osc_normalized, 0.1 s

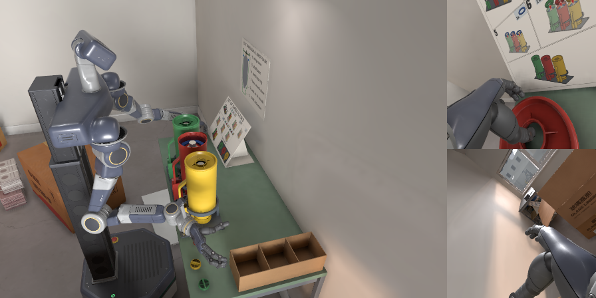R 422 -512 930, 95 -32 -1, -32 -94 -6, 96, tips 16 -26 115, 21 120 115, 4 120 116, -12 121 113, -28 116 94. L 561 619 648, 13 9 -99, -81 -57 -16, 63, tips 15 -8 124, 24 -85 125, 6 -86 125, -10 -40 66, -21 -39 59. Base. Camera 218 -1157 1779, 23 79 -57, 96 -26 2

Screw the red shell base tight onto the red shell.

[0.000, 0.000, 0.000, 0.000, 0.000, 0.000, -1.00, 0.000, 0.000, 0.000, 0.000, 0.000, 0.000, 0.000, 0.000, 0.000, 0.000, 0.000, 0.000, 0.000, 0.000, 0.000, 0.000, 0.000, 0.000, 0.000, 0.000, 0.000, 0.06, 0.000, -0.044, 0.000, 0.000, 0.050, 0.000, 0.000, 0.050, 0.000, 0.000, 0.000, 0.000, 0.000, 0.000, 0.000, 0.000, 0.000, 0.000]
